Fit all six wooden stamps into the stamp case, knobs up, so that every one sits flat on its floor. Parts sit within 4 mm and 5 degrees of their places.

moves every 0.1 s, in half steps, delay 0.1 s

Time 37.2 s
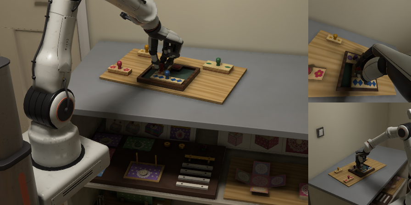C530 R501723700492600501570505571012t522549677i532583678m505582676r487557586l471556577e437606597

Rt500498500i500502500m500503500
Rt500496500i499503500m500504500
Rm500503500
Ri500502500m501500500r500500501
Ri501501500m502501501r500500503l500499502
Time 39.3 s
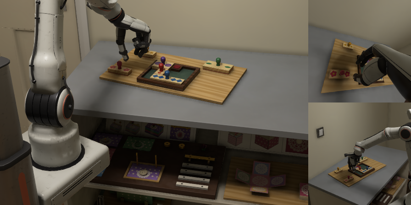C530 R466714710500600501579500561039t521536677i534596678m509597677r486557594l470555585e424603594

R450514510498504499500
R478520503
R494514500
hold
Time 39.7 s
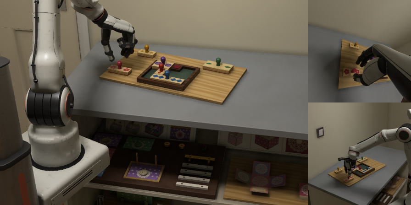C530 R459717712501600500581500559039t521536677i534596678m509597677r486557594l470555585e422604597

R501498496
hold
hold
R501514498t500503500i500499500
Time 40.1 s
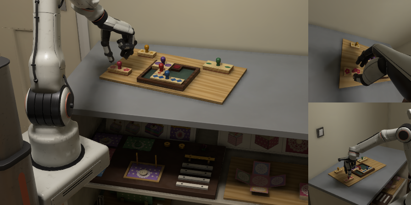C530 R459717711500600500581500559039t521536677i534596678m509597677r486557594l470555585e422604597

R503530499t500508500i500494500m500494500
R503536499t500512500i500489500m500489500
R501526498t500505500i500489500m500489500
R499516497t500504500i499495500m500496500
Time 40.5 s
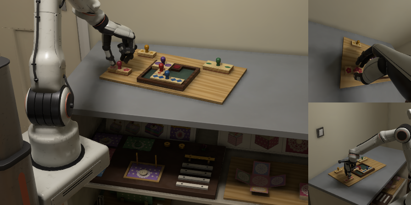C530 R459723712500600500581500559022t521545677i534589678m509589678r486557594l470555585e423605600

Rt500500499i499500500
R501500498t501507498i499498499m500499499r500500498l500500499
Rt501514496i499493498m500494498r500500496l500500496
Rt502521493i499489496m500490496r500500496l501500496
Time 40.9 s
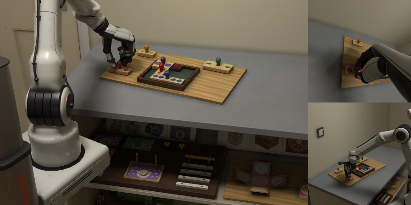C530 R459725712500600500581500559015t522549675i533585678m509586677r486557594l470555584e423606601

Rt501516495i499491497m500493497r500500496l501501496
Rt499506501i497495500m498492498r500500496l501501497
Rt501512498i497490497m498491496
Rt501513497
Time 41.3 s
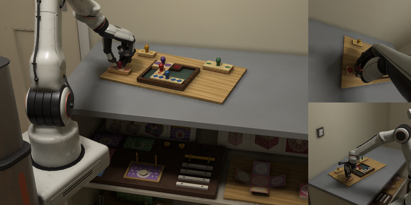C530 R459725712500600500581500559009t521552677i532583678m507581676r486557588l470556579e423606601

Rt502514496i498491496
Rm500495497
hold
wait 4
R508478494500492500500
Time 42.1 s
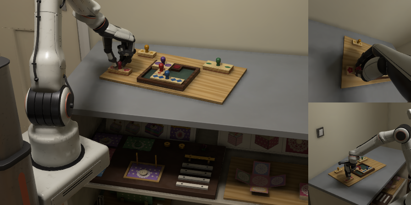C530 R459725712500600500580500559009t521552677i531584678m506581675r486557587l470556578e423606601

R515460493500482500500
R520460490500472500500
R524472487500468500500
R528480486500466500500
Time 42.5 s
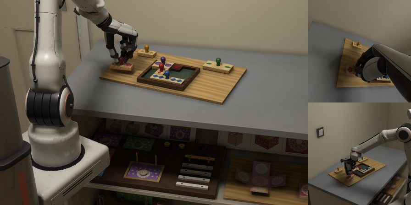C530 R462718710500600499568501573009t521552677i531584678m506581675r486557587l470556578e424603594

R527484488502464501500
R525490489501466503500
R525492489501468503500
R522494491500472500500
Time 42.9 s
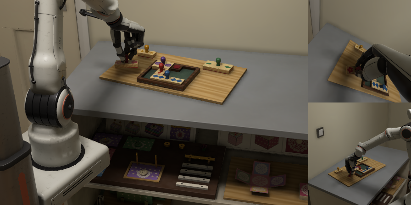C530 R467716708500600499549501587009t521552677i531584678m506581675r486557587l470556578e426603591

R520494490500474500500
R520496490500472500500
R523498489501472503500
R523498489501472503500
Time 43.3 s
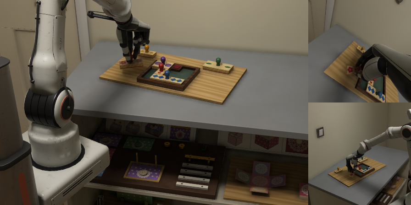C530 R472715707501600499530501595009t521552677i531584678m506581675r486557587l470556578e429603591

R523496489500468500500
R523496489500466500500
R525498488499466502500
R527500488499464502500
